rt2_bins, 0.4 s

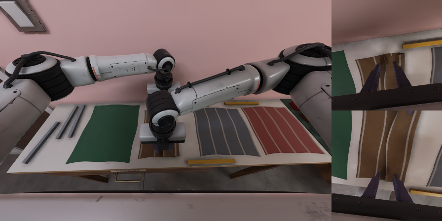R 295 7 831, 0 0 -100, 3 -100 0, 40. L 488 7 831, 0 0 -100, 3 -100 0, 40. Base. Head 0 52. Camera 145 -2 1274, 61 0 -79, 0 -100 0

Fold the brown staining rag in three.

0 127 138 118 128 128 128 176 128 138 118 128 128 128 176 128 128 128 128 128
